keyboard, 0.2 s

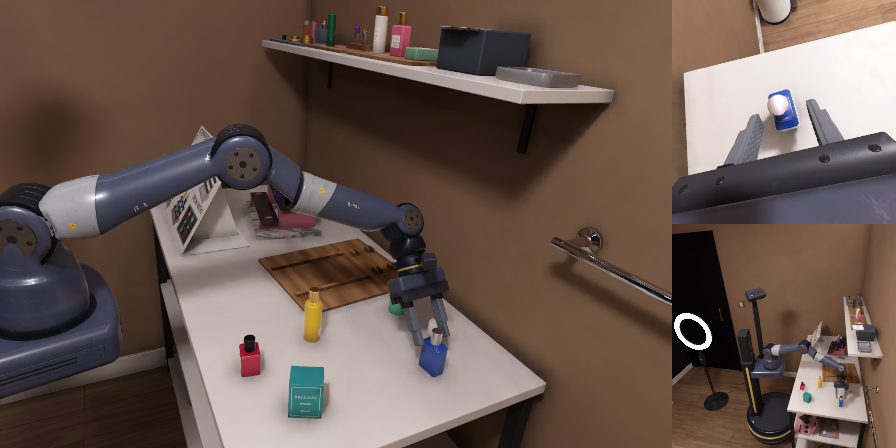R 218 532 728, 29 81 -51, -86 -1 -51, 54. Base. Camera 605, 3 40 92, 100 -7 0

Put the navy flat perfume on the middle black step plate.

> d6 f13 s8
